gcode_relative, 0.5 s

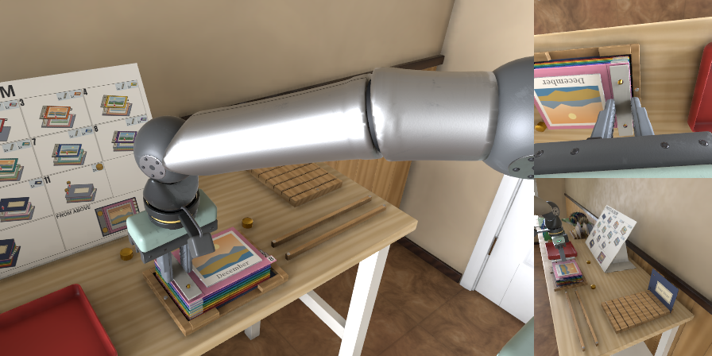R 495 475 67, 15 -7 -99, 1 100 -6, 21. Camera 51 685 536, 65 -54 -53, -61 -79 6

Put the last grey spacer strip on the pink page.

G91 G1 X0.2 Y-0.7 Z-7.0 A2.2 B2.6 C0.0 S16.3
